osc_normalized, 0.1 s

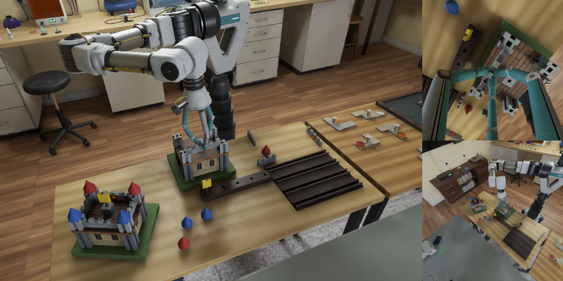R 432 -334 143, 4 5 -100, -99 16 -3, 4, tips 0 -13 199, 4 3 199, -7 3 198. Base. Camera 1082 -665 720, -69 38 -61, 51 86 -4

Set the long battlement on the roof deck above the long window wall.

[-0.003, 0.003, -0.019, -0.018, 0.005, 0.000, 1.00, 0.000, 0.000, 0.000, 0.000, 0.000, 0.000, 0.000, 0.000, 0.000, 0.000, 0.000, 0.000]
